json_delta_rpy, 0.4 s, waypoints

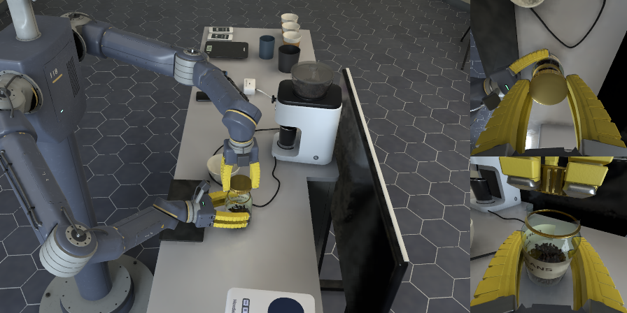R 678 -153 56, 88 44 -19, 45 -89 0, 78. L 670 -155 157, 0 0 -100, 95 31 0, 63. Camera 803 -1148 1090, -11 76 -64, 99 16 2

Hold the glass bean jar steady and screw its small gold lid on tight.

{"right": {"position": {"x": -0.1, "y": 0.1, "z": 0.4}, "rotation": {"roll": -0.1, "pitch": 0.1, "yaw": 0.0}, "grip": 0.63}, "left": {"position": {"x": -2.8, "y": -0.2, "z": -11.2}, "rotation": {"roll": -1.8, "pitch": -2.8, "yaw": 0.5}, "grip": 0.48}}
